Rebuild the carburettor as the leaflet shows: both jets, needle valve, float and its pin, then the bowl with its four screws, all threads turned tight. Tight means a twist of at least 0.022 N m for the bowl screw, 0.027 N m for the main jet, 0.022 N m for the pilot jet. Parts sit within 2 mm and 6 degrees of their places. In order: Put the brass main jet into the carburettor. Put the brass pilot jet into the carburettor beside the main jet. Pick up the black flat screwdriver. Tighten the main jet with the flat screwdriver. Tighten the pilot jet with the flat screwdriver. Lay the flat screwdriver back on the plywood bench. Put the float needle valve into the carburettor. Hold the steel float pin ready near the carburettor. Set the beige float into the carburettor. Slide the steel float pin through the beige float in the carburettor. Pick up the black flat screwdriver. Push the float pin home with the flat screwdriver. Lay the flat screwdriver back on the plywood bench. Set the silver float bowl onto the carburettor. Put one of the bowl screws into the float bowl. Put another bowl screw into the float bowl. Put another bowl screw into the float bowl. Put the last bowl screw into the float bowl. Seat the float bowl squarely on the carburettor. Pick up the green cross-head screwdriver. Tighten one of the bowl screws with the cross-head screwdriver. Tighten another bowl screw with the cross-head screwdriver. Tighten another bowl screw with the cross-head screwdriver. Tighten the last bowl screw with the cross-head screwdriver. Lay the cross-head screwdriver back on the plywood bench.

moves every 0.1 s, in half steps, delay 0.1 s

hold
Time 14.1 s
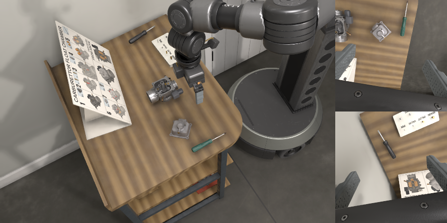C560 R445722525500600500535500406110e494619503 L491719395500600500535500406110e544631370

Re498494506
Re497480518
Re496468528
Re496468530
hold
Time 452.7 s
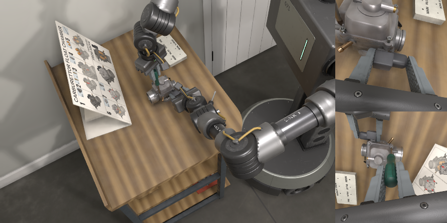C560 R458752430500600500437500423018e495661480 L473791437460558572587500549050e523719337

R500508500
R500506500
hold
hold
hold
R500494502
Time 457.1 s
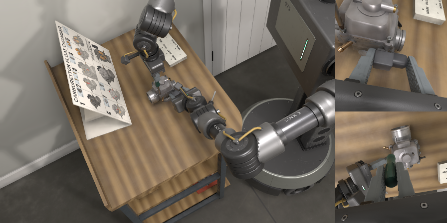C560 R458754430500600500473500596018e489670483 L474791437460558571587500549050e523719336

R500506498500630498500e498504498
R500506498500628498500e498504498
R502506498500628500500e498504500
R502506498500628500500e500500500
R500506500500630500500e498504500
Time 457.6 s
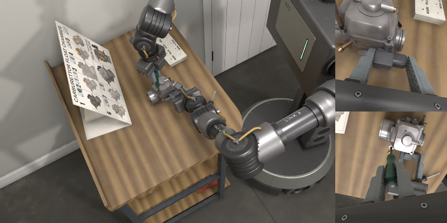C560 R458754430500600500572500569018e489670482 L474791437460557572587500549050e523719336

R500506500500628498500e498504500
R500506500500628498500e500502500
R500506500500628500500e498504502
R500506498500628500500e498506502
R500506500500628500500e498504502
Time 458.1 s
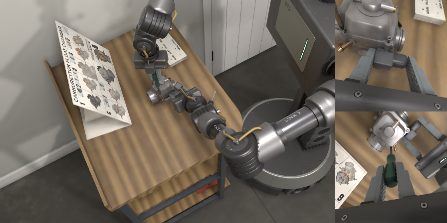C560 R458754430500600500596500470018e489670482 L474791437460558571587500549050e523719337

R500506500500620500500e498506502
R500506500500580500500
R500506500500536500500
hold
R500504500
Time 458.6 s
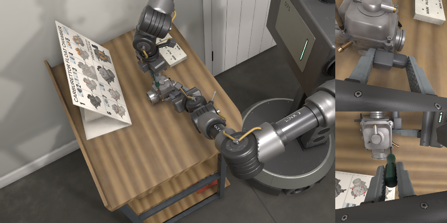C560 R458754430500600500564500423018e489671482 L474791437460558571587500549050e523719337

R500500500
R500494500
R500492500
R500490500500494500500
R502494500500454500500
R500498500500408500500
